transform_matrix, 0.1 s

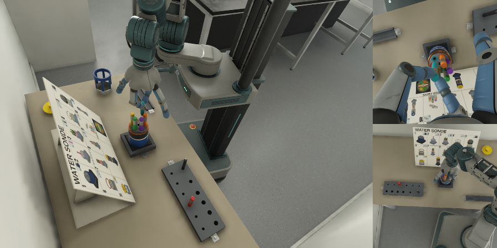R 396 227 226, -1 -1 -100, 72 69 -1, 7, tips 0 -14 156, 97 0 156, 0 13 157, -98 0 156. Camera 525 795 819, -32 -57 -76, -94 31 16
matrix: -0.689 0.725 -0.008 0.396 0.725 0.689 -0.006 0.227 0.002 -0.010 -1.000 0.226; gripper: 0.007; thumb: 0.000 -0.014 0.156; index: 0.097 0.000 0.156; middle: 0.000 0.013 0.157; ring: -0.098 0.000 0.156

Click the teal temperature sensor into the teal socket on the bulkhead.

matrix: -0.687 0.727 -0.006 0.395 0.727 0.687 -0.005 0.227 0.001 -0.007 -1.000 0.204; gripper: 0.000; thumb: 0.000 0.003 0.146; middle: 0.000 -0.014 0.138
